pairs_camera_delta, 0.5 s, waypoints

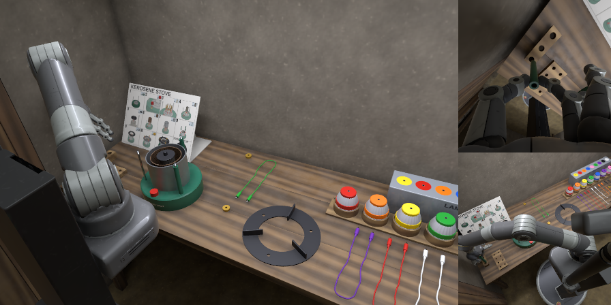R -613 -56 1514, 9 80 59, 98 -17 8, 12, tips 0 -20 175, 30 101 174, 0 15 177, -30 108 170. Base. Camera 1764, -8 -81 -58

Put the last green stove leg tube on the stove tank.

position x=+77 y=-37 z=-89 rotation rx=-1.8 ry=-18.0 rz=-14.3 grip=-12 thumb thumb_x=+0 thumb_y=+11 thumb_z=-4 index index_x=+0 index_y=-6 index_z=+3 middle middle_x=+0 middle_y=-17 middle_z=-8 ring ring_x=+0 ring_y=+1 ring_z=-1
